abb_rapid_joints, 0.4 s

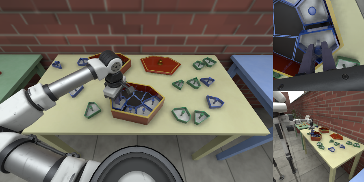R joints -79 93 83 129 83 93 63, 598 89 98, 0 0 -100, -92 40 0, 14. Torso joints 615. Base. Head 0 50. Camera 247 0 582, 65 0 -76, 0 -100 0
MoveAbsJ [-78.8,92.7,83.4,129.2,83.5,93.4,62.7], vmax, fine, tool0;
g_MoveTo 13.8;
Set_torso [615.1];
Set_base [0.0,0.0,0.0];
Set_head [0.0,49.8];

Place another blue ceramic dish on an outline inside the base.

MoveAbsJ [-79.1,89.7,87.1,130.1,88.2,92.4,62.4], vmax, fine, tool0;
g_MoveTo 0.0;
Set_torso [616.2];
